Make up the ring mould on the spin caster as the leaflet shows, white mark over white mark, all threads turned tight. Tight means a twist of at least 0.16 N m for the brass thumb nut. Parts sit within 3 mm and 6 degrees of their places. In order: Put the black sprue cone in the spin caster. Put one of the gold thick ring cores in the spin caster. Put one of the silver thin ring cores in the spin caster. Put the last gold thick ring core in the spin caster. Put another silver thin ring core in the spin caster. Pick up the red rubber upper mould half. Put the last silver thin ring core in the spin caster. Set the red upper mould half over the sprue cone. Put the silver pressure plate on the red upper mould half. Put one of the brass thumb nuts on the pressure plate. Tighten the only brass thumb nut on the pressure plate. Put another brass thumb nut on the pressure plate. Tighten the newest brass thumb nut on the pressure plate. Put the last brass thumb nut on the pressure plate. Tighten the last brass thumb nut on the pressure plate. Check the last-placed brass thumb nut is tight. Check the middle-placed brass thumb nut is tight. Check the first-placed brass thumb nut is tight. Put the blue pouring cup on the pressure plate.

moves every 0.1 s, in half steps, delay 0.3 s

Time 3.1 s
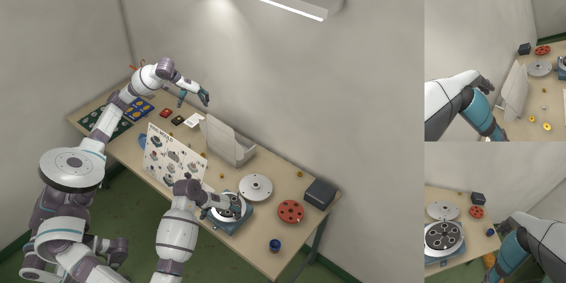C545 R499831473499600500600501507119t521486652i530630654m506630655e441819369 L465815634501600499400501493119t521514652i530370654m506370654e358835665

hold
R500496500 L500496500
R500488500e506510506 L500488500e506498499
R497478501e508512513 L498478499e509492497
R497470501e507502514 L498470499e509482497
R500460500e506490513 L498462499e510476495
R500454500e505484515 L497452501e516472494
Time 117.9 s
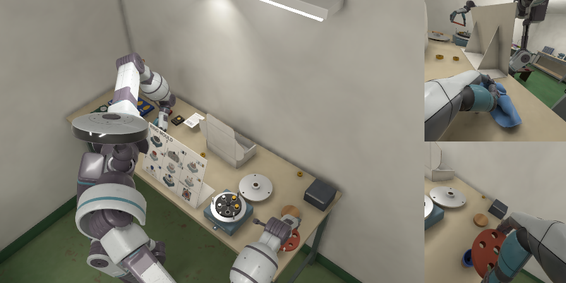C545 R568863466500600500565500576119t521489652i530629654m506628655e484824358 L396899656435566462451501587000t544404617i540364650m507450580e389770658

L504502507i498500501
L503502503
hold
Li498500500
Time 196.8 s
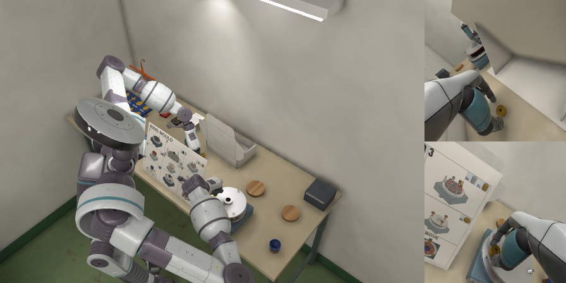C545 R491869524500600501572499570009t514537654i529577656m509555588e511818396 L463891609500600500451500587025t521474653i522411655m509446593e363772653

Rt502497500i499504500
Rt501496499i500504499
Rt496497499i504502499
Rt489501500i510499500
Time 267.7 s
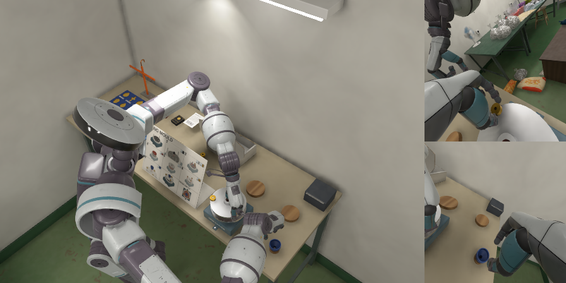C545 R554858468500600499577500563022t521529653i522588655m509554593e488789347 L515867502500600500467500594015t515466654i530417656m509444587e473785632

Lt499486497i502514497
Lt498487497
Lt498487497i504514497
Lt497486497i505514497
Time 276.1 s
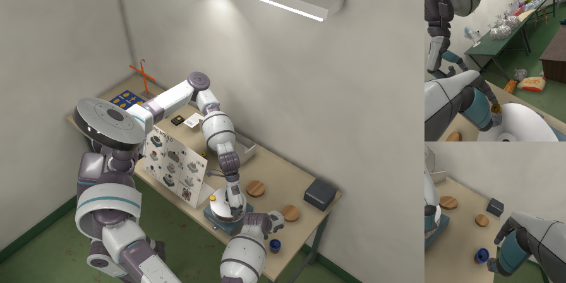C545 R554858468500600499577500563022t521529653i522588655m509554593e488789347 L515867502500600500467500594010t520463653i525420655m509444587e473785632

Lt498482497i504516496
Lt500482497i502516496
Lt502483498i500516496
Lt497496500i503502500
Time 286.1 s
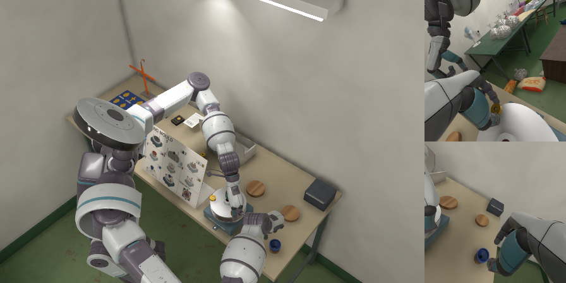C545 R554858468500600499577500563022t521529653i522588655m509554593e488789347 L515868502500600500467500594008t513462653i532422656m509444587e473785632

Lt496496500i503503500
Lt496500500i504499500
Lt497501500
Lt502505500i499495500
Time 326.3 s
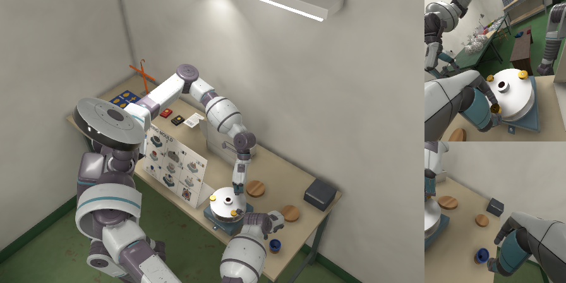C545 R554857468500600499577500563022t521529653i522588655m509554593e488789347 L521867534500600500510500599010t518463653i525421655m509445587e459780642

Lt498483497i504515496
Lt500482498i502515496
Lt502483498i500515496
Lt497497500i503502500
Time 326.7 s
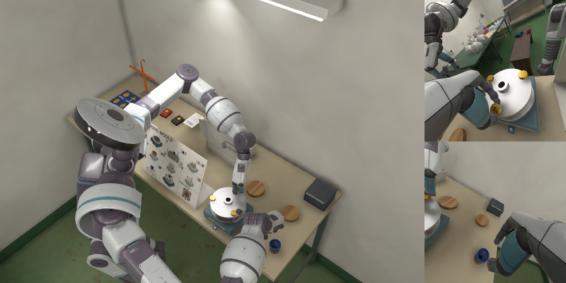C545 R554858468500600499577500563022t521529653i522588655m509554593e488789347 L522867534500600500510500599004t509460653i535425655m509445588e459780642

Lt495500500i504499500
Lt497501500i504497500
Lt502505500i499494500
Lt510508500i492491500
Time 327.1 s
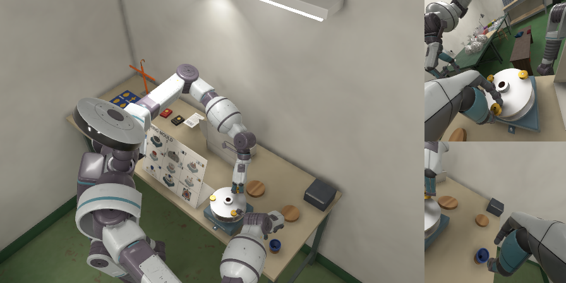C545 R554858468500600499577500563022t521529653i522588655m509554593e488789347 L522867534500600500510500599000t503457653i540428655m509445588e459780642

Lt515510500i485491500
Lt515507500i485494500
Lt510500499i491501500
Lt505492498i497509498
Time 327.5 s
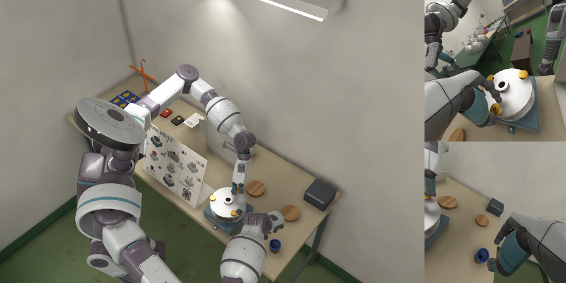C545 R554858468500600499577500563022t521529653i522588655m509554593e488789347 L522867534500600500510500599012t511464654i533418655m509445588e459780642

Lt503486497i501514497
Lt499486497i501514497
Li502513497
Lt498487497i503513497
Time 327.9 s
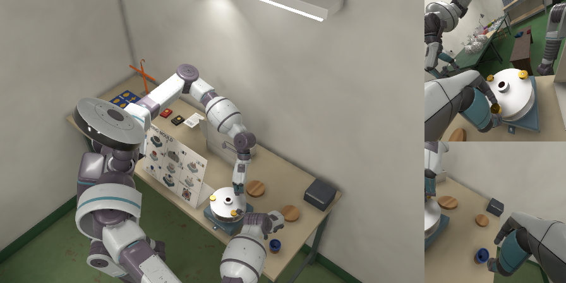C545 R554858468500600499577500563022t521529653i522588655m509554593e488789347 L522867534500600500510500599011t521464653i524420654m509445588e459780642

Lt497486497i505514496
Lt496485497i505514496
Lt496483497i505515496
Lt497482498i504516497
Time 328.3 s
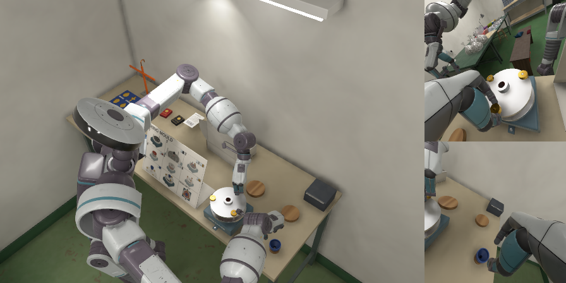C545 R554857468500600499577500563022t521529653i522588655m509554593e488789347 L522867534500600500510500599010t518463653i526421655m509445588e459780642

Lt499482498i503516497
Lt501482498i501516496
Lt497495499i504504499
Lt496498499i504500499
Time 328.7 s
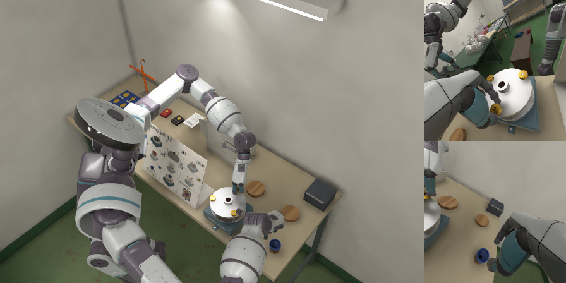C545 R554857468500600499577500563022t521529653i522588655m509554593e488789347 L521867534500600500510500599004t508460654i535425655m509445588e459780642

Lt496500500i504498500
L501502498t499502500i501496500
Lt506507500i495493500
Lt514509500i488491500
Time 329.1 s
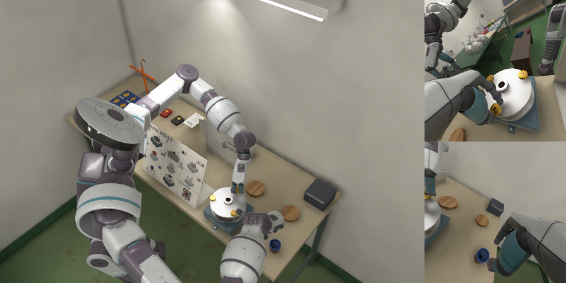C545 R554858468500600499577500563022t521529653i522588655m509554593e488789347 L522867534500600500510500599001t502458653i541427654m509445588e459780642

Lt517509500i485492500
Lt512503500i488497500
Lt506495499i494505499
Lt503488498i499512498
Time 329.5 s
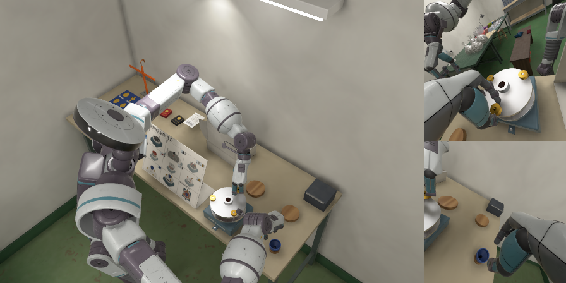C545 R554857468500600499577500563022t521529653i522588655m509554593e488789347 L522867534500600500510500599016t518467654i527416655m509445588e459780642

Lt502485497i501515497
Lt499486497i502514497
Lt498486497i503514497
Lt497485496i504514496
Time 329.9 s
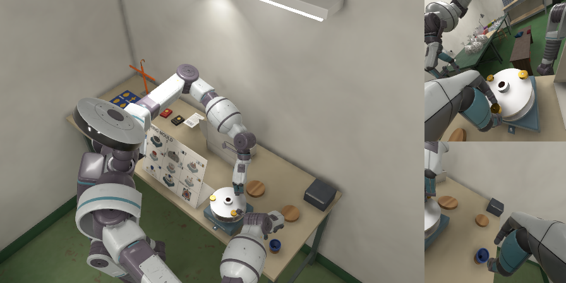C545 R554858468500600499577500563022t521529653i522588655m509554593e488789347 L522867534500600500510500599012t520464653i523420655m509445588e459780642

Lt497484497i506515496
Lt497483497i506515496
Lt498482497i505516496
Lt499482497i502516496
Lt501483498i501515496
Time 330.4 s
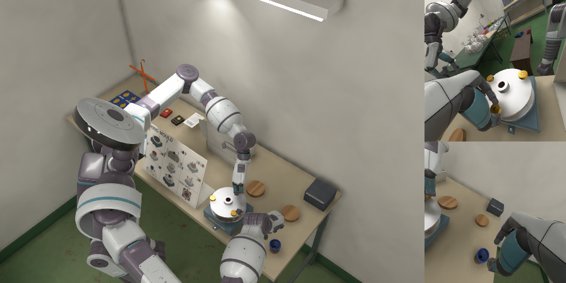C545 R554858468500600499577500563022t521529653i522588655m509554593e488789347 L521867534500600500510500599009t514463653i529421655m509445588e459780642

Lt503484498i499514496
Lt497498500i503501500
Lt496501500i505498500
Lt497503500i503497500
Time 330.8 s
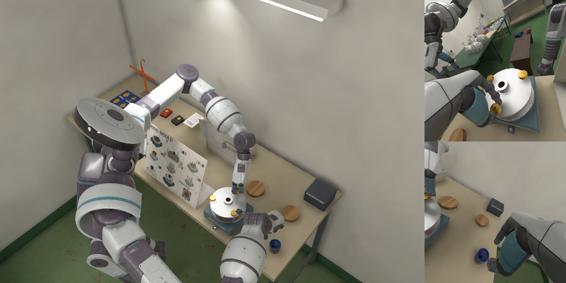C545 R554857468500600499577500563022t521529653i522588655m509554593e488789347 L521867534500600500510500599000t506456653i537428654m509445588e459780642

Lt503506500i498494500
Lt510509500i490491500
Lt516509500i485491500
Lt514506500i486495500
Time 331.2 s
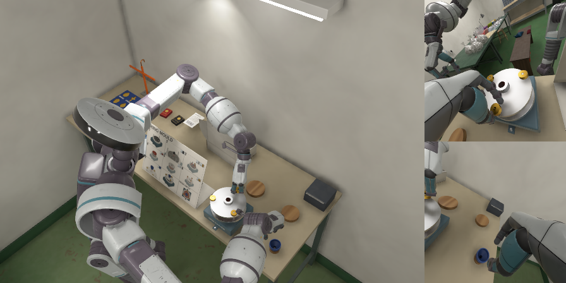C545 R554858468500600499577500563022t521529653i522588655m509554593e488789347 L522867534500600500510500599002t502458653i542426654m509445588e459780642

Lt509499499i492502499
Lt505491498i498510498
Lt503486498i501514498
Lt499487498i502513498
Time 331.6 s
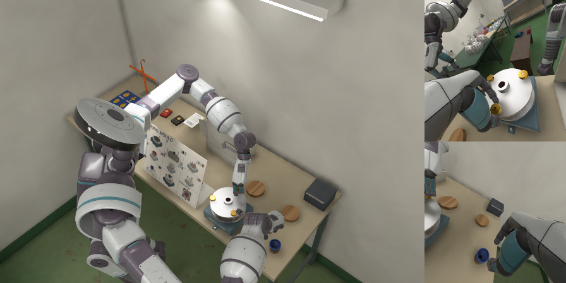C545 R554858468500600499577500563022t521529653i522588655m509554593e488789347 L522867534500600500510500599016t519467653i525416655m509445588e459780642

Lt498487497i502513497
Lt497487497i503513497
Lt497486497i505513496
Lt497485497i506514496
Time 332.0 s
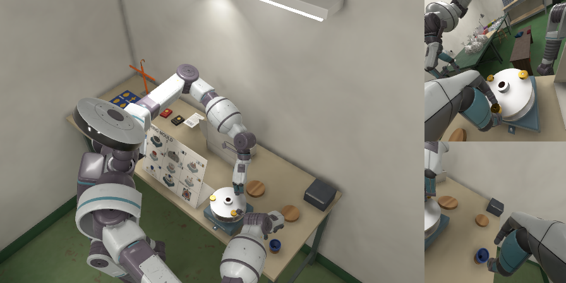C545 R554857468500600499577500563022t521529653i522588655m509554593e488789347 L522867534500600500510500599010t520463653i524421655m509445588e459780642

Lt497484497i505515496
Lt498483498i503515497
Lt500483498i502515496
Lt502483498i501515496
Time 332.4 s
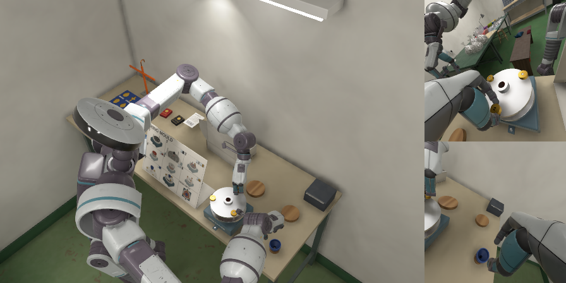C545 R554858468500600499577500563022t521529653i522588655m509554593e488789347 L522867534500600500510500599007t513462653i531423655m509445588e459780642

Lt497496500i504503500
Lt496499500i504499500
Lt496501500i504497500
Lt500504500i500495500
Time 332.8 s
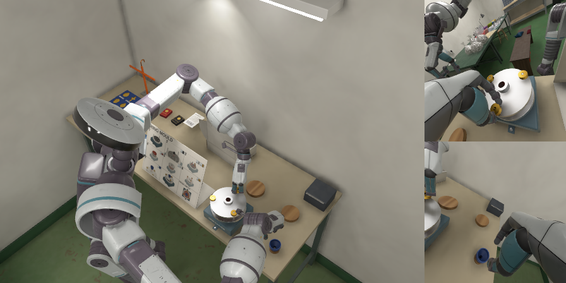C545 R554858468500600499577500563022t521529653i522588655m509554593e488789347 L522867534500600500510500599000t505457653i538428655m509445588e459780642

Lt507508500i493492500
Lt514510500i486491500
Lt516508500i484493500
Lt512502499i490499499
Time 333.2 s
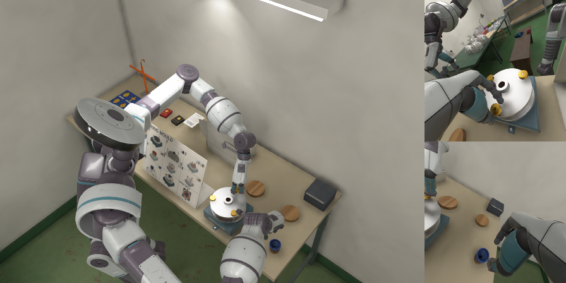C545 R554858468500600499577500563022t521529653i522588655m509554593e488789347 L522867534500600500510500599004t503459654i541424655m509445588e459780642

Lt506493498i496507498
Lt503487498i500513498
Lt502486498i501513498
Lt498487497i502513497
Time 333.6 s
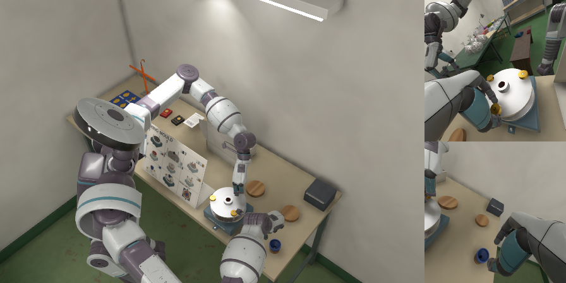C545 R554858468500600499577500563022t521529653i522588655m509554593e488789347 L522867534500600500510500599014t520466653i524418654m509445588e459780642

Li503513497
Lt497486497i505513497
Lt496485497i505514496
Lt496484497i505515496
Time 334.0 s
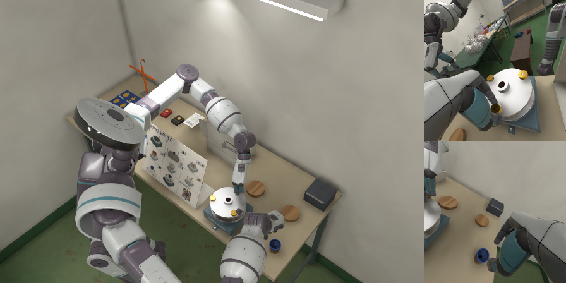C545 R554858468500600499577500563022t521529653i522588655m509554593e488789347 L522867534500600500510500599010t520464653i524421655m509445588e459780642

Lt497483497i505515496
Lt498482497i503516496
Lt500482498i501515496
Lt503483498i499514496
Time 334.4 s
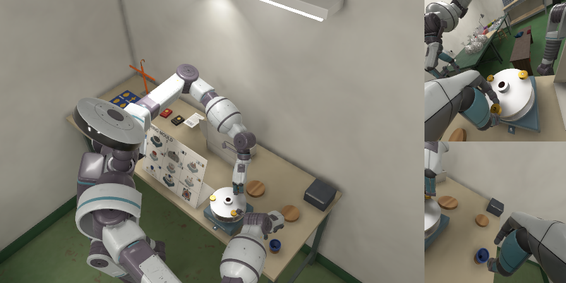C545 R554858468500600499577500563022t521529653i522588655m509554593e488789347 L522867534500600500510500599008t512462653i531423655m509445588e459780642

Lt497497500i504501500
Lt496501500i505498500
Lt498503500i503496500
L501502498t504506500i496492500
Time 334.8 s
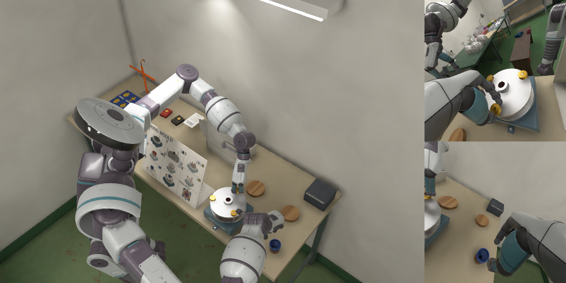C545 R553857468500600499577500563022t521529653i522588655m509554593e488789347 L521867534500600500510500599000t504457653i539429654m509445588e459780642

Lt511509500i488490500
Lt516509500i484492500
Lt513504499i487497500
Lt508497499i494504500
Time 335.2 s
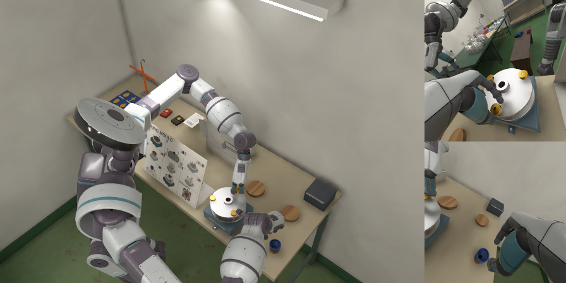C545 R554858468500600499577500563022t521529653i522588655m509554593e488789346 L522868534500600500510500599009t508463654i536420654m509445588e459780642

Lt504489498i499511498
Lt503486497i501514497
Lt499486497i502514497
Lt498486497i503514497
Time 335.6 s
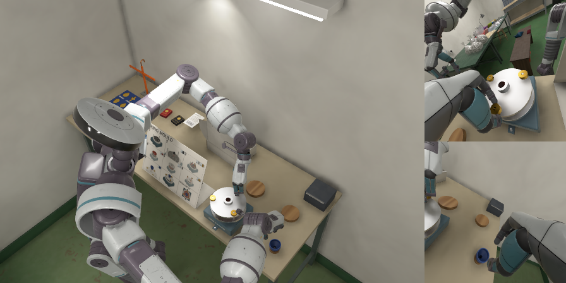C545 R554858468500600499577500563022t521529653i522588655m509554593e488789347 L522868534500600500510500599012t520465653i524419655m509445588e459780642

Lt497486497i504514496
Lt497485497i504514496
Lt498484497i505515496
Lt499483497i505515496
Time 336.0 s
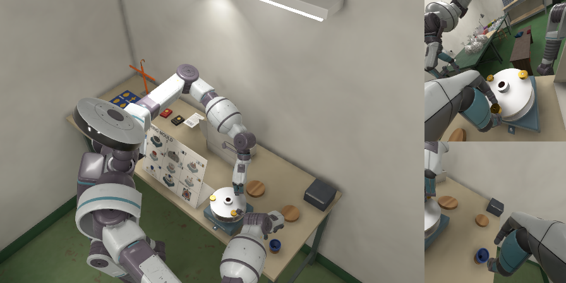C545 R554857468500600499577500563022t521529653i522588655m509554593e488789347 L521867534500600500510500599011t518464653i525420655m509445588e459780642

Lt499483498i503516496
Lt501483498i502515496
Li500515496
Lt497497500i503502500
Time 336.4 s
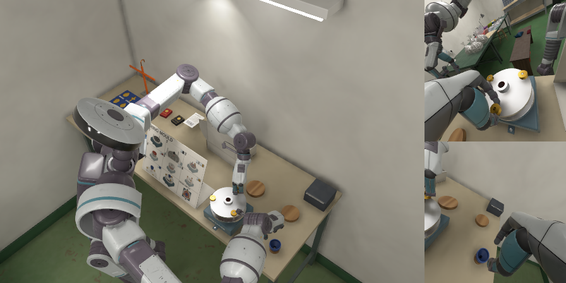C545 R554858468500600499577500563022t521529653i522588655m509554593e488789347 L522868534500600500510500599005t510460653i534424655m509445588e459780642

Lt496501500i504498500
Lt496502500i503497500
Lt501505500i499494500
Lt509508500i492491500
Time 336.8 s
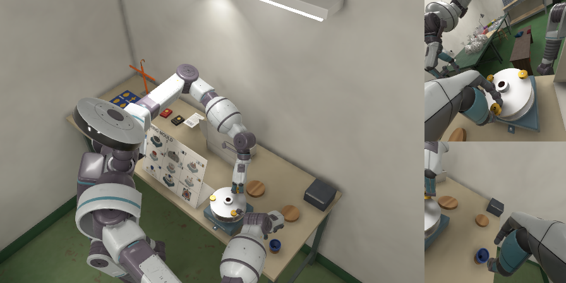C545 R554858468500600499577500563022t521529653i522588655m509554593e488789347 L522867534500600500510500599000t504456653i540428655m509445588e459780642

Lt515509500i485491500
Lt515507500i485494500
Lt510500500i491501500
Lt505492499i497509499
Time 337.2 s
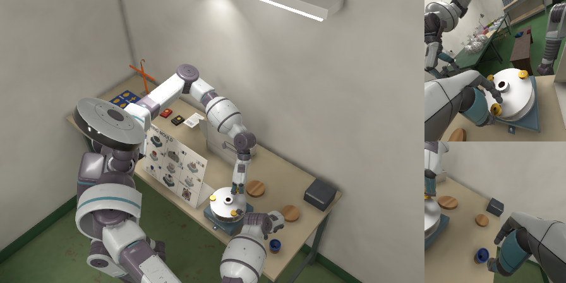C545 R554858468500600499577500563022t521529653i522588655m509554593e488789347 L522868534500600500510500599010t508463653i536420654m509445588e459780642

Lt503486498i501514498
Lt499487497i502514497
hold
Lt498487497i503513497
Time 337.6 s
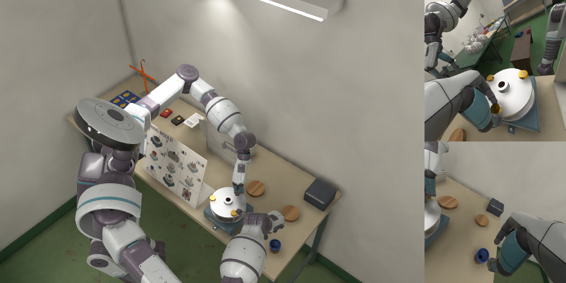C545 R554858468500600499577500563022t521529653i522588655m509554593e488789347 L522868534500600500510500599011t520464653i524420655m509445588e459780642

Lt497486497i504513496
Lt496485497i505514496
Lt497484497i506515496
Lt498483497i505515496
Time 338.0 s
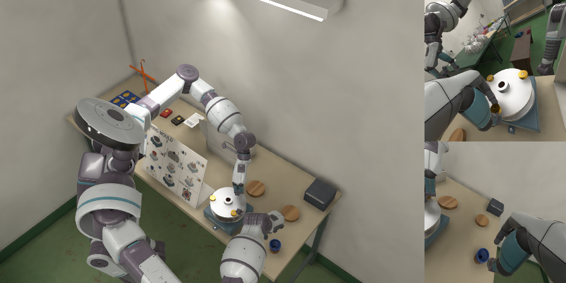C545 R554858468500600499577500563022t521529653i522588655m509554593e488789347 L522867534500600500510500599009t517463653i526421655m509445588e459780642

Lt500483498i503515496
Lt501483498i500515496
Lt497496500i503503500
Lt496499500i504500500
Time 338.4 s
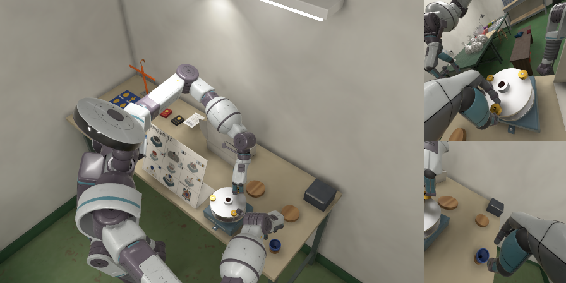C545 R554858468500600499577500563022t521529653i522588655m509554593e488789347 L522868534500600500510500599004t509460653i535425655m509445588e459780642

Lt496501500i504498500
Lt499502500i501496500
Lt506507500i495492500
Lt513509500i487491500
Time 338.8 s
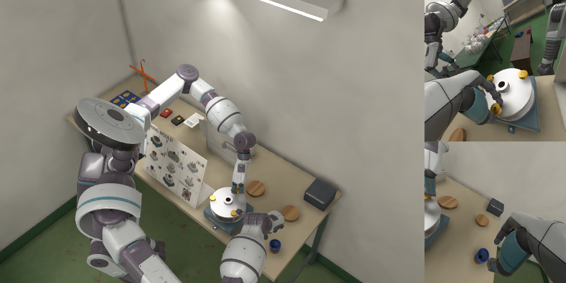C545 R554858468500600499577500563022t521529653i522588655m509554593e488789347 L522867534500600500510500599000t503457653i541428655m509445588e459780642

Lt516509500i484492500
Lt512503500i488498500
Lt507495499i495505499
Lt504488498i500512498
